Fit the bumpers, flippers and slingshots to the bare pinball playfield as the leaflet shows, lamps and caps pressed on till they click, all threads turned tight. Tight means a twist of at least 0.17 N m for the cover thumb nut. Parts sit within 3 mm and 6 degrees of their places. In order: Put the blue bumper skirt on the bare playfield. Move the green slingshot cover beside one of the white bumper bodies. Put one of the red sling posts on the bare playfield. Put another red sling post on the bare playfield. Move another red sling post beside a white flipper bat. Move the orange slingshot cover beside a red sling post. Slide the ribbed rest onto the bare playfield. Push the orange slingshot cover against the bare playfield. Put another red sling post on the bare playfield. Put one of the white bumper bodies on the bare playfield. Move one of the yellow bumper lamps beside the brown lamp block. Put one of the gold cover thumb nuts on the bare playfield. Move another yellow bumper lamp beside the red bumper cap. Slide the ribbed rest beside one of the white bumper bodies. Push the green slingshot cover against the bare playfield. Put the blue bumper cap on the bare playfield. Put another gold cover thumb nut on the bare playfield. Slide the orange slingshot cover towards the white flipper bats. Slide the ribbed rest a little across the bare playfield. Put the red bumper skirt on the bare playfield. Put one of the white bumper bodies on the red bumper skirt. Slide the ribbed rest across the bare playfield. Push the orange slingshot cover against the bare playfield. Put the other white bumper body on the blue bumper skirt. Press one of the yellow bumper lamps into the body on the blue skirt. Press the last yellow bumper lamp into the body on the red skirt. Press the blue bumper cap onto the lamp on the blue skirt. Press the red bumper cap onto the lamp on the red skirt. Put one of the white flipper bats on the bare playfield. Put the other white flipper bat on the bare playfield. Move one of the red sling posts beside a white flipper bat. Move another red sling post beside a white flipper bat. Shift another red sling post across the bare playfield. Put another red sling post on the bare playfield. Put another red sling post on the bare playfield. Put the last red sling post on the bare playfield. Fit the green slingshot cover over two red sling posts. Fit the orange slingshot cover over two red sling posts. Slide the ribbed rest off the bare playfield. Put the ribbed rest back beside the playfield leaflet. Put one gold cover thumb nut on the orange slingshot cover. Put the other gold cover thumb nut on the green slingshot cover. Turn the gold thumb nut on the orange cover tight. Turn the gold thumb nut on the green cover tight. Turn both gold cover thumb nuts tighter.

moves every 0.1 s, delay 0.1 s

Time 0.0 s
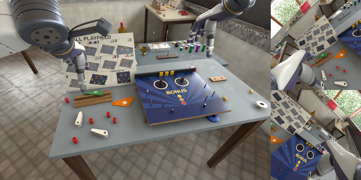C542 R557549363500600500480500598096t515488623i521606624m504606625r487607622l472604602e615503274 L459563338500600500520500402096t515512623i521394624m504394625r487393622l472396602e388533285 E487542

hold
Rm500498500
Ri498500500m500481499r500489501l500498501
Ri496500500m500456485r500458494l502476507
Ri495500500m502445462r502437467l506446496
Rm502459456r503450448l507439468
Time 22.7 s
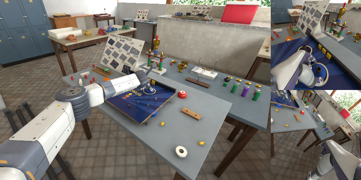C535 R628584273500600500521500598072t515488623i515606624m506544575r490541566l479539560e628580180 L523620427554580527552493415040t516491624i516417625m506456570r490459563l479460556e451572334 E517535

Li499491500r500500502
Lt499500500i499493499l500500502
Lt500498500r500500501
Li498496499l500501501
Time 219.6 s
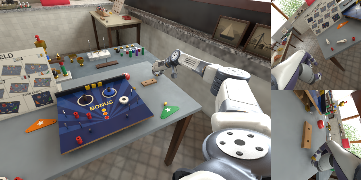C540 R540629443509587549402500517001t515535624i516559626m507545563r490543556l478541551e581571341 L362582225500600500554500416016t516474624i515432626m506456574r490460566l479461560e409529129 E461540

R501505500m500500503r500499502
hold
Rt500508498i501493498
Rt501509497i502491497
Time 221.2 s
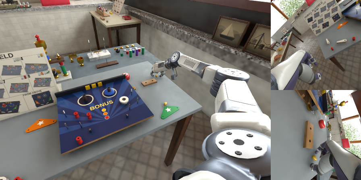C540 R540630443509587549402500517020t514524624i515576625m506544573r490540565l479539558e581571341 L362582225500600500554500416016t516474624i515432626m506456574r490460566l479461560e409529129 E461540

Rm500500497r500501499l500501499
Rr500500497l500500497
Rt500503500i500496500m500500497l501500498
R501500500t500503500i500496500m500500497r500500497l500501498
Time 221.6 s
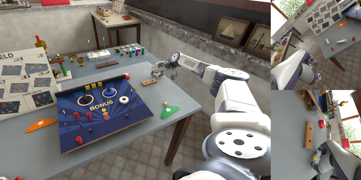C540 R540630443509586549402500517013t515529623i516571625m506544570r490540562l479539556e581571341 L362582225500600500554500416016t516474624i515432626m506456574r490460566l479461560e409529129 E461540

R501494500t500504499i500495499m500500497r500500497l501501498
R500484500t500502499i500495499m500500497l500501498
R496468498t500493501i500502501m500500506r500500505l500499505
R491457493499502501500m500500507
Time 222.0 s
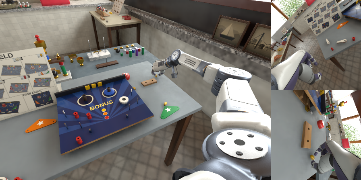C540 R539622442509587549402500517012t515528623i516568625m506543570r491540563l479539557e583569340 L362582225500600500554500416016t516474624i515432626m506456574r490460566l479461560e409529129 E461540

R483461486496509503500r499501504
R475473480492518506500r500500502
R467487474488524509500i499500500r500500501e509487496
R461494470487527510500
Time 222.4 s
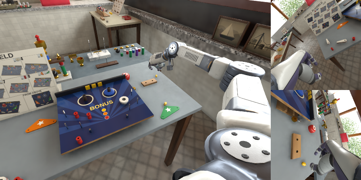C540 R531613435512591539407496537017t515524624i515570626m506543574r490540566l479539560e588563338 L362582225500600500554500416016t516474624i515432626m506456574r490460566l479461560e409529129 E461540

R457498466486529510500
R455499464486529511500
R456499465486529511500
R457500465486529511500
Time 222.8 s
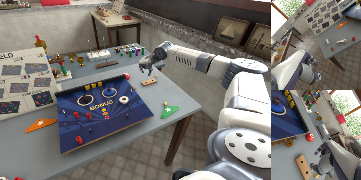C540 R514612421509598518429494570017t515524624i515570626m506543574r490540566l479539560e587561339 L362582225500600500554500416016t516474624i515432626m506456574r490460566l479461560e409529129 E461540

R461502468486528510500
R466505471487525509500
R477510481492516505500
R488515491496507502500
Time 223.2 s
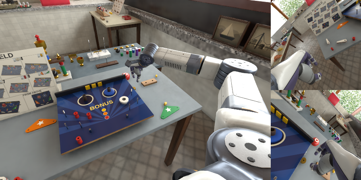C540 R500615409500600501456500590017t515524624i515570626m506543574r490540566l479539560e581563342 L362582225500600500554500416016t515474624i515432626m506456574r490460566l479461560e409529129 E461540

R497513498
hold
hold
hold
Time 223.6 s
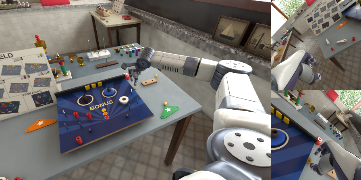C540 R499617409500600500456500590017t515524624i515570626m506543574r490540566l479539560e580564342 L362582225500600500554500416016t516474624i515432626m506456574r490460566l479461560e409529129 E461540

R501506500
R501513501501500501500e500500500
R502524501e501502499
R501528501
R500526500
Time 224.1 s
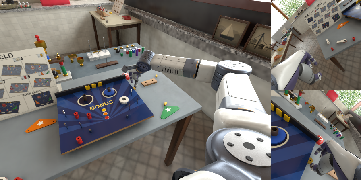C540 R500624409499600500456499590017t515524624i515570626m506543574r490540566l479539560e580566342 L362582225500600500554500416016t516474624i515432626m506456574r490460566l479461560e409529129 E461540

R500518500
R500508500
hold
R500500500
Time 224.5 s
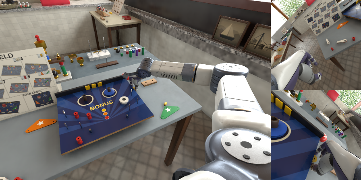C540 R500630409499600501456499590017t515524624i515570626m506543574r490540566l479539560e580567342 L362582225500600500554500416016t516474624i515432626m506456574r490460566l479461560e409529129 E461540

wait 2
Rt500504500i500494500
hold
Rt500504500i501494500
Rt500504500i501494500
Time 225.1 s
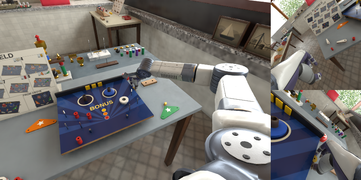C540 R500630409499600501456499590012t515527624i515565626m506543574r490540566l479539560e580567342 L362582225500600500554500416016t516474624i515432626m506456574r490460566l479461560e409529129 E461540

Rt499500500i500497499
Rt500505499i500492498m500500499r500500499l500500499
Rt501511497i502488496m500500497r500500497l500500497
Rt502515496i502486496l501500497
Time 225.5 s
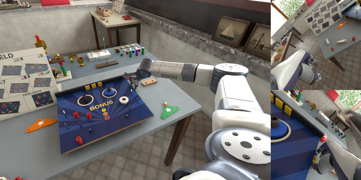C540 R500630409499600501456499590010t515528624i515563625m506544572r490540564l479539558e580567342 L362582225500600500554500416016t516474624i515432626m506456574r490460566l479461560e409529129 E461540

Rm500500497r500500497
Rt502515496i502486496m500500497r500500497l501501498
Rm500500497l501500498
Rm500500497r500500497l500500498
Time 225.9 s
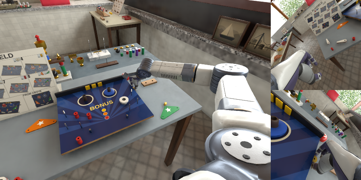C540 R500630409499600501456499590010t515528624i515563626m506544569r490540561l479540556e580567342 L362582225500600500554500416016t516474624i515432626m506456574r490460566l479461560e409529129 E461540

R500499500t501515496m500500497r500500497l500500498
R500497500
R500492500m500500497r500501497l500501498
R500485500
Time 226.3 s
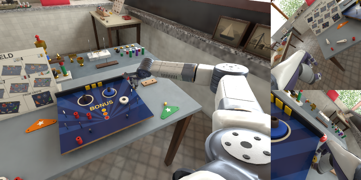C540 R500629409499600500456499590009t515528624i515563626m507544566r491540558l479540553e580567342 L362582225500600500554500416016t516474624i515432626m506456574r490460566l479461560e409529129 E461540

R500472499
R499457499m500501498r499501499l500501499
R497447493
R493448481
